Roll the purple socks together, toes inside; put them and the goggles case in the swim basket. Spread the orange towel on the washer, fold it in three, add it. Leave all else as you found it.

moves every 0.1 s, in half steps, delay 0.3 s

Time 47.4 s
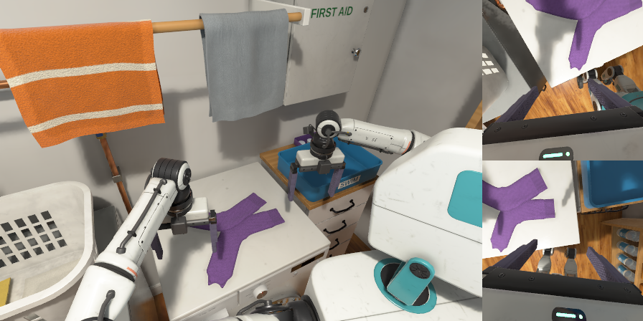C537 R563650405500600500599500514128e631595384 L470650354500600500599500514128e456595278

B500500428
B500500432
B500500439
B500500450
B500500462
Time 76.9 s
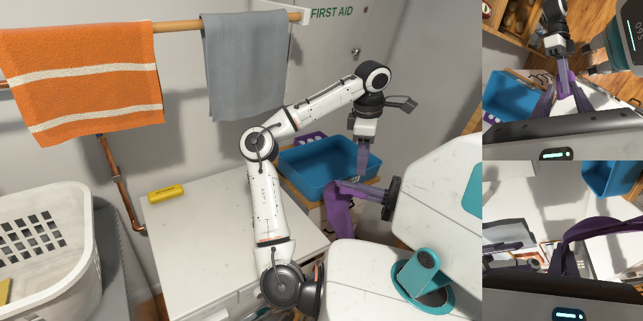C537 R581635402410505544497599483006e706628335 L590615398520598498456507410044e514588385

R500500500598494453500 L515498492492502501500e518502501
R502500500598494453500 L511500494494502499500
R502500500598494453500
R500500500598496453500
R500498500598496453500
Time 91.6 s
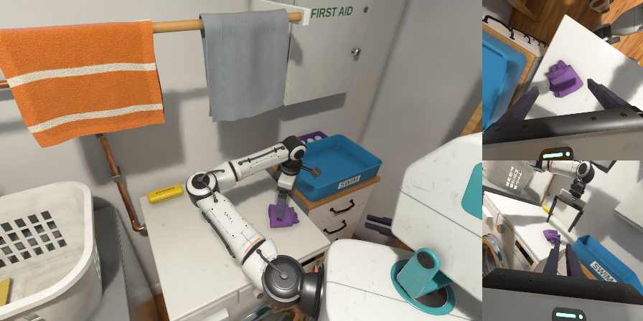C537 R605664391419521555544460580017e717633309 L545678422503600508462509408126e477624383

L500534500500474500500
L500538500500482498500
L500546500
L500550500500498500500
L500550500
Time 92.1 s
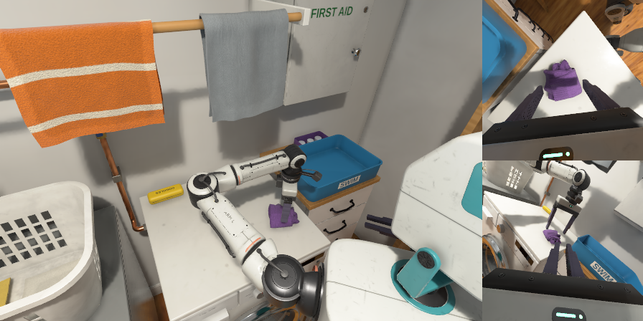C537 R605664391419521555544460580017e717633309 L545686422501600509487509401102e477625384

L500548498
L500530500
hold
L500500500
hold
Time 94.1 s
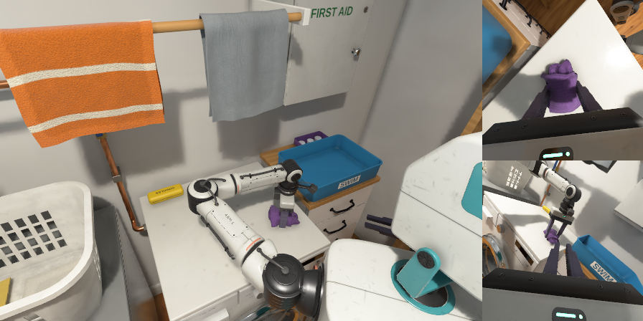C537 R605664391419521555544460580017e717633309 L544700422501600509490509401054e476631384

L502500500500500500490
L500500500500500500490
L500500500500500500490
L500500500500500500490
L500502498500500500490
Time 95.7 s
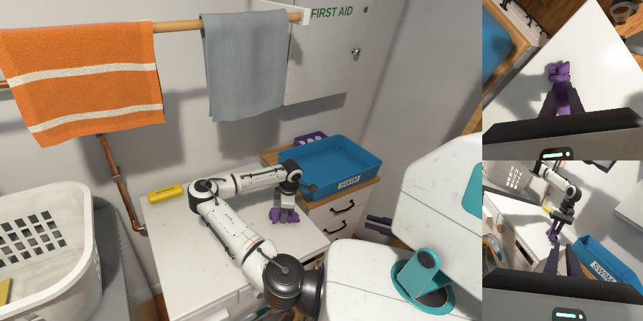C537 R605664391419521555544460580017e717633309 L544700422501600508490509401022e476631384

L500464502
hold
hold
hold
hold
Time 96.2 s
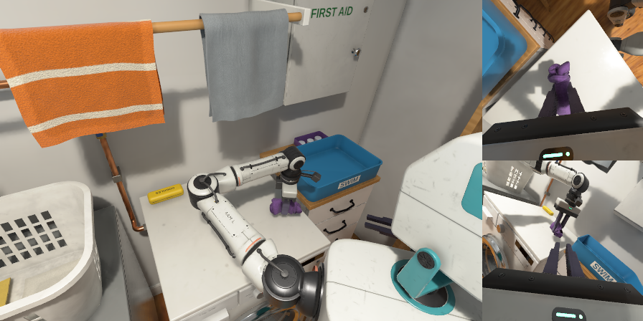C537 R605664391419521555544460580017e717633309 L545687423501600508490509401022e477626384

hold
R500500500462510524500 L522462514501492494500
R500500500423520551500 L544422529500482486500
R502500500408524561500 L553404537499478482500
R502500500407524562500 L551408536499480482500
R500500500408524561500 L551412538501480482500e536464516
R500500500408522561500 L554420541501478482500e540464516
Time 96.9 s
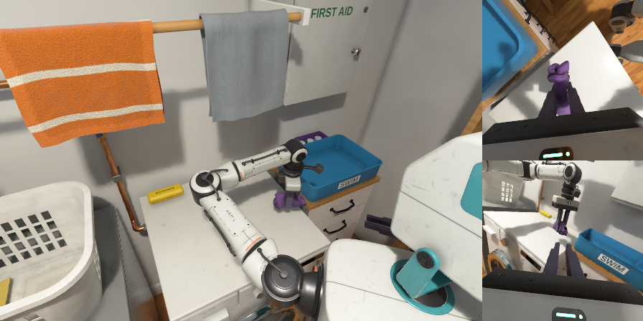C537 R605664391419521555554492584017e717634309 L549679426506599509497509400022e480623386

R498500500410522561500 L563442550501476482500
R500500500410524559500 L570466559500478484500
R500502500417522554500 L571486562502480484500
R500500500426520549500 L568496559502482484500
R498500500425520551500 L567502561502482484500
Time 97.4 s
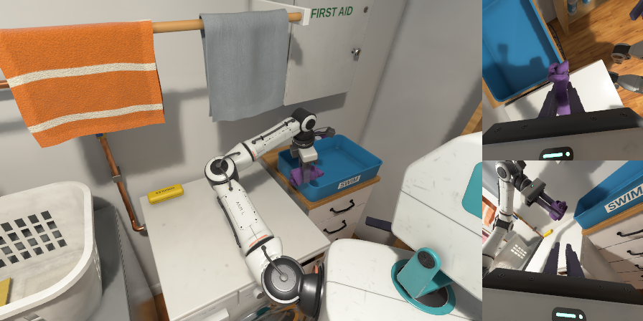C537 R605664391419521554545582536017e717632310 L564657437520597510518507402022e491615391

R498500500416522556500 L574504568500480484500e568500521
R500500500412522559500 L580510569500478484500e574502520
R500500500410522561500 L577526565502480486500e568514517
R500502500408524561500 L572546558504486488500e564526516
R498500500408524561500 L565564551503492492500e567532514
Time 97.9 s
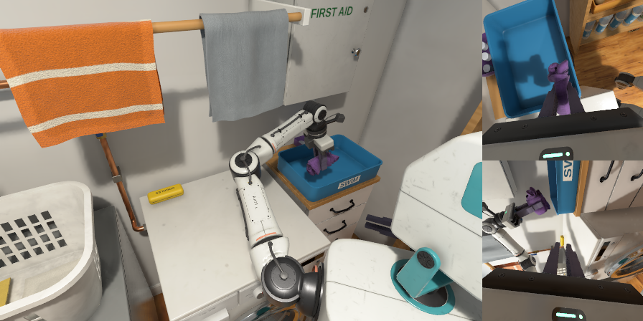C537 R605664391419521555496591459017e717632310 L584656454532594514535502406022e508615398

R498500500410524561500 L556574543e564534508
R500500498410524561500 L547572534
R500500498408522561500 L535564522502498500500
R500500500408522561500 L522556512
R500500502408524561500 L513552506
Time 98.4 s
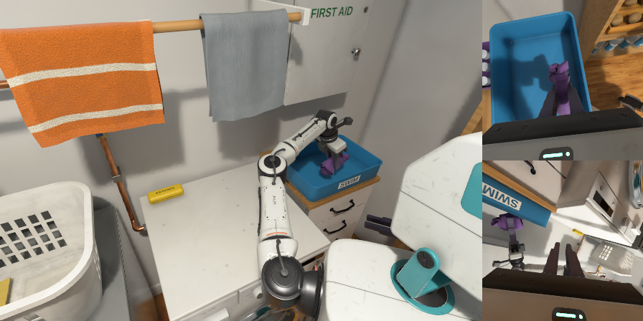C537 R605664391419521555447514416017e717633310 L603669468538591518545499411022e528622401

R500500500410524561500 L510550504
R500500500426520549500 L508540501
R500500500462510524500 L506520501
hold
hold
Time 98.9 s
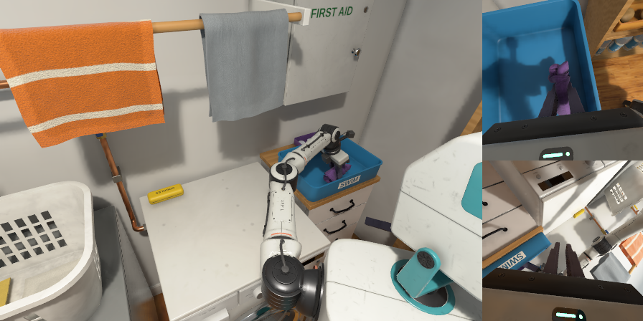C537 R605664391419521554453422459017e717634309 L609684472538591519545500411022e535630402

hold
hold
L498500500500498500540
L498500500500498500540
L498500500500500500540
L498500500500500500540
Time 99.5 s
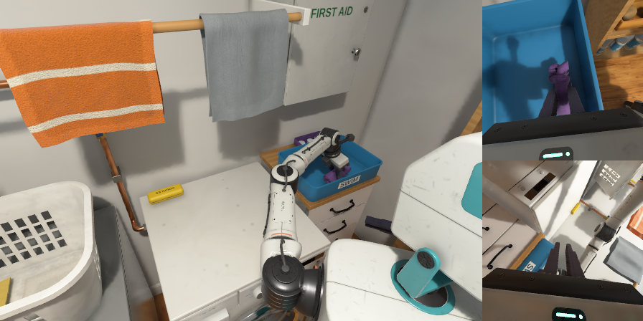C537 R605664391419521555460412475017e717633310 L610687472538591519545500411022e536631402

L500500500500500500528
L500494500
L493462495
L483430491
L478416488498498500500e477456494
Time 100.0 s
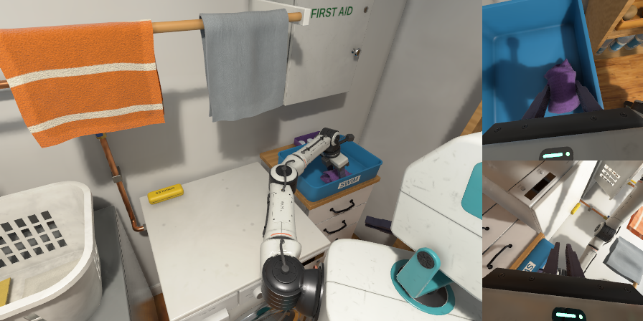C537 R605664391419521555460412474017e717633310 L609687472537591519545500411062e535631402

L474418484498496500500e471452493
L459432475498486498500
L441450462497472493500
L425468452494456489500
R500500500 L415482446492444489500
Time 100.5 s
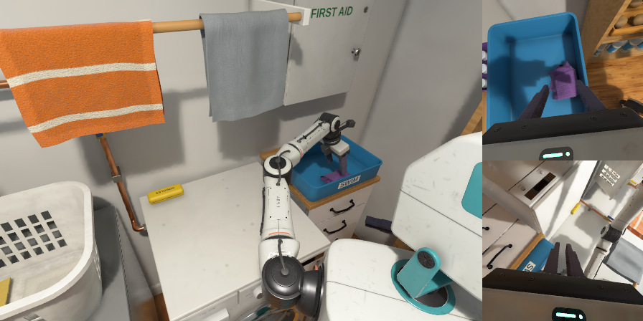C537 R605664391419521555460412474017e717633310 L604668469537591520548500412072e530622401

L409496445492438487500
L404506451492438487500
L399518460492438487500e406504455
L398526466490436486500e416508453
L395530472490436486500e425516452
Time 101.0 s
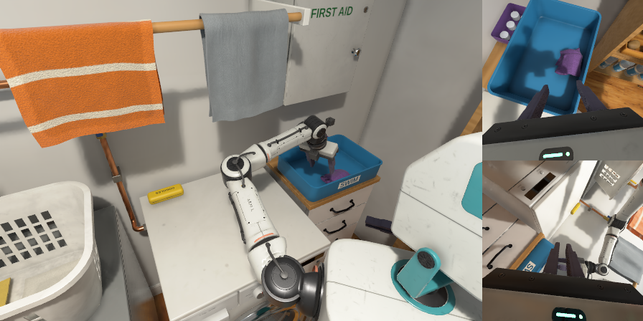C537 R605664391419521555460412474017e717633309 L582662456534588533582490444072e499618396

L392528477492438489500e433518451
L391522487492438489500e439516450
L389516497492436489500
L388512503492436489500
L386510505492438487500
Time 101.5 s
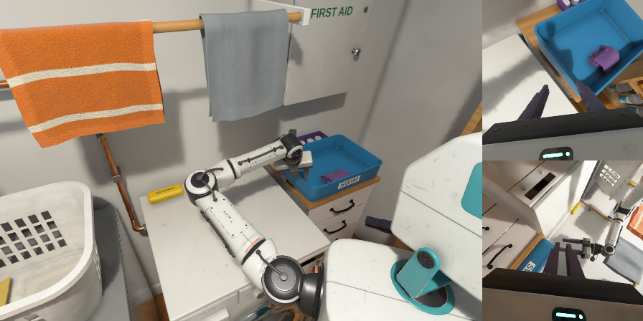C537 R605664391419521555460412474017e717633309 L553669448522587544597476499072e476621382

L386508505492438487500
L386510505492438489500
L386510505494438489500
L386508505494436489500
L386508505492436489500
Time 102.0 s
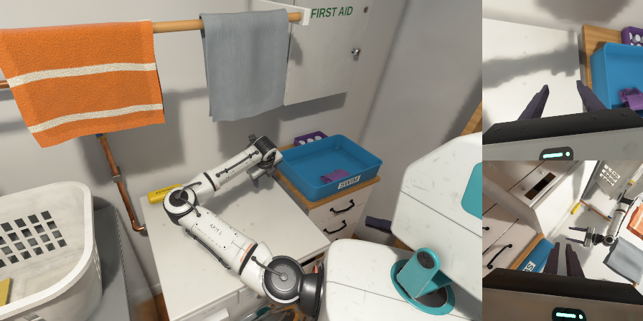C537 R605664391419521555460412474017e717633309 L523672449506589546576467555072e464627370

L388510505492438489500
L386510503494438487500
L387510501494438489500e493498483
L389510501494436489500
L390508503494438489500
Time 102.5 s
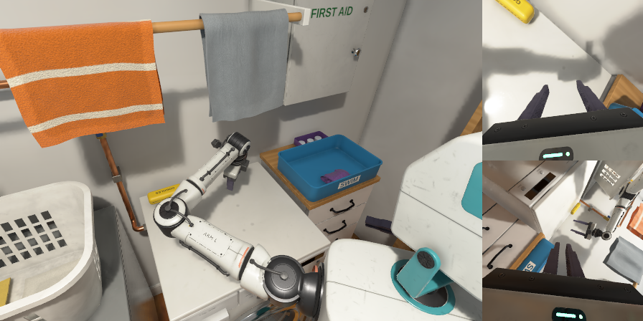C537 R605664391419521555460412474017e717633309 L492674450491592538528466590072e459630363

L389510501494442489500
L385508500495446491500
L373506496497460493500
L363506495498478498500
L356504492500490500500
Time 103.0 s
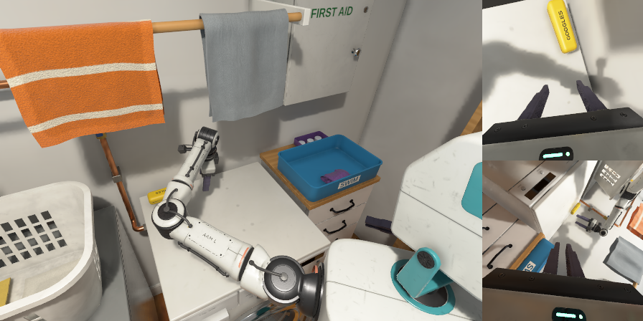C537 R605664391419521555460412474017e717633309 L461677451484596524470472591072e458630362

L362502491
L412500492
L468500499
L497498504
hold
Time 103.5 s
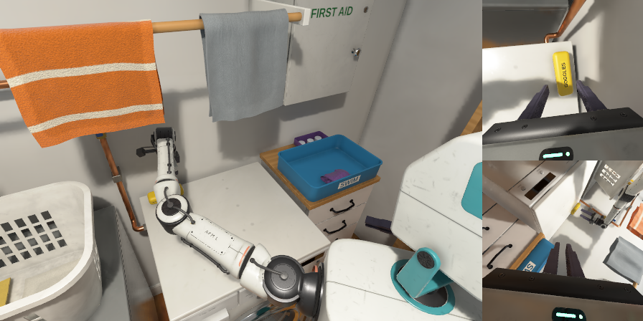C537 R605664391419521555460412474017e717633309 L425678448484597520454475585072e460629365

hold
hold
L497534508498504500510
L492568513e508508513
L490574513498502500500e508510513
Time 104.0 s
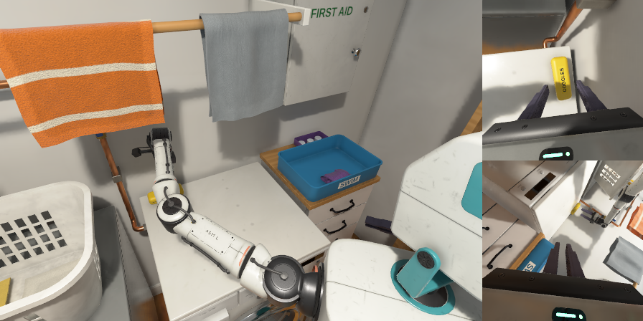C537 R605664391419521555460412474017e717633309 L424678448483596520455474586072e461629366

L490556511
L493548509
L493544509
L495528507
hold
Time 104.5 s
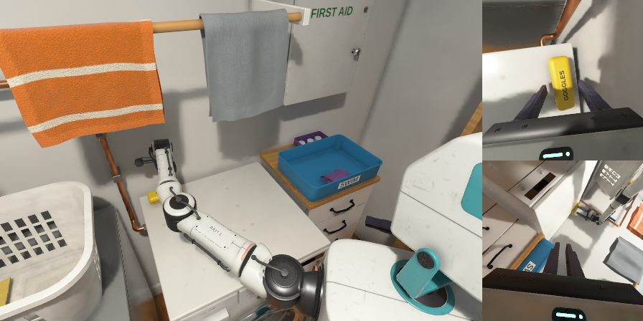C537 R605664391419521555460412474017e717633309 L421693451484597519457475587082e463631369

hold
hold
L502500500500500500460
L502500502500500500460
L502500502500500500460
L502500502500500500460
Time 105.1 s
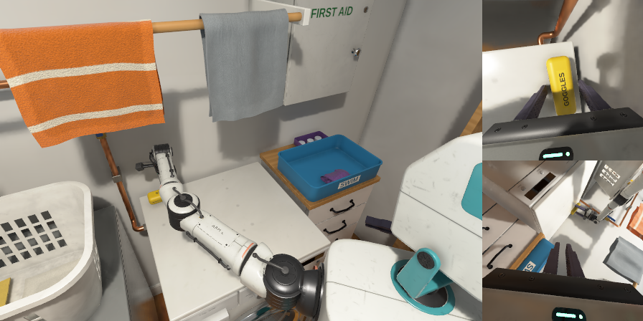C537 R605664391419521555460412474017e717633309 L421698452484597519457475587082e464633372

L500502500500500500490
L498508502502500500490
L496508499502500500490
L498502500500502500490
L514474498
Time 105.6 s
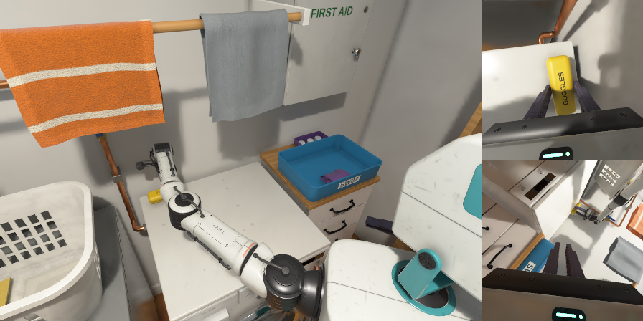C537 R605664391419521555460412474017e717633309 L421697452484597519457476587058e465633372

L539442496500502500500
L571432489500510500500
L593448486498520500500
L616468486496532499500
L634480484494544499500
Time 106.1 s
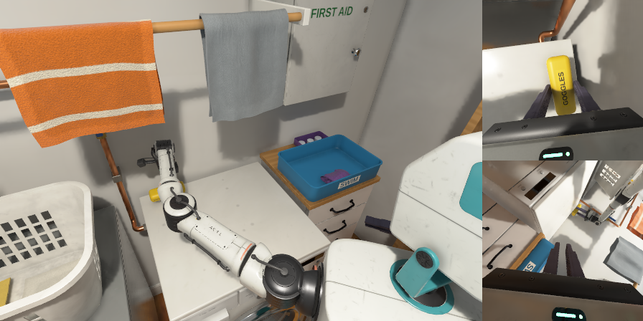C537 R605664391419521555460412474017e717633309 L425691452484597520458475587058e462631368

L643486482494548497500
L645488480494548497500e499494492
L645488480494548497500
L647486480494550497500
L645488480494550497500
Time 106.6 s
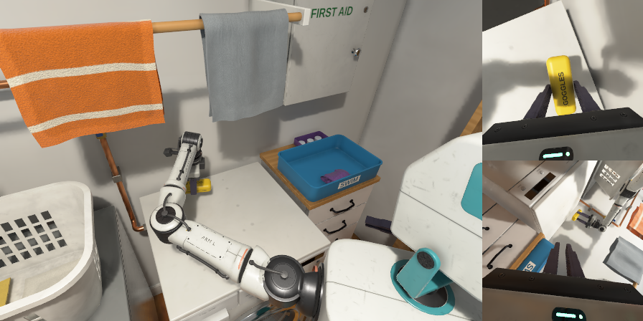C537 R605664391419521555460412474017e717633309 L457682448490597522488477597058e457632360

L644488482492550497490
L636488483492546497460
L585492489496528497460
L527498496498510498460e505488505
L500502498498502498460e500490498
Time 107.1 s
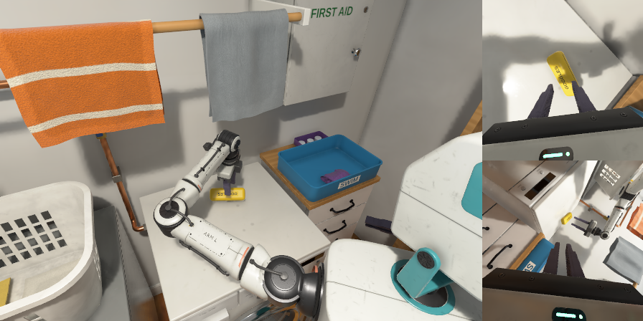C537 R605664391419521555460412474017e717633309 L495678442500598520531481593048e460629365

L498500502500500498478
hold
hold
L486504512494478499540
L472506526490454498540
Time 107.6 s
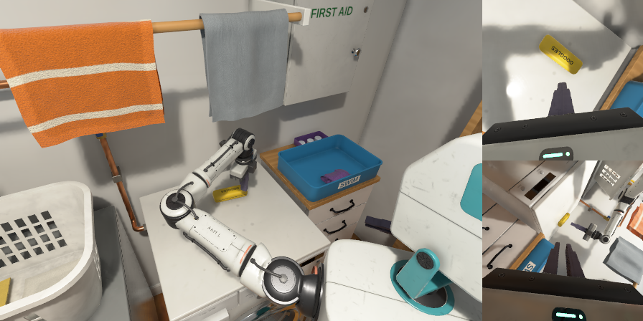C537 R605664391419521555460412474017e717633309 L506677441503598518543483589000e462627368

L467508531488446498540
L465508531486446498540
L467508529486446498540
L467508531488448498538
L462508535490454498500
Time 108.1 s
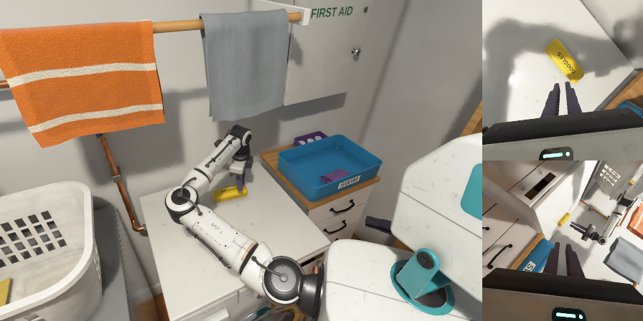C537 R605664391419521555460412474017e717633309 L501678445501599512518488598026e465626372

L462508537492460499500
L476504525496476499500
L490502511
hold
hold
